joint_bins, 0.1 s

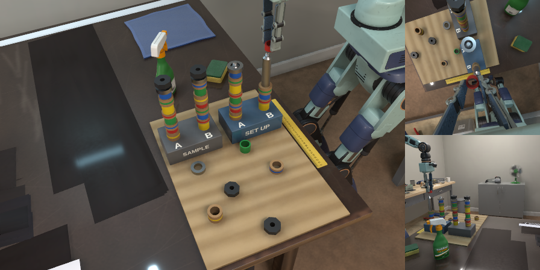R joints 17 11 37 108 -6 63 17, 429 118 320, 0 1 -100, 9 -100 -1, 32. Torso joints 381. Camera 767 851 834, -12 -67 -74, -96 26 -8

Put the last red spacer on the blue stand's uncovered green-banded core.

129 128 128 128 128 128 127 50 128
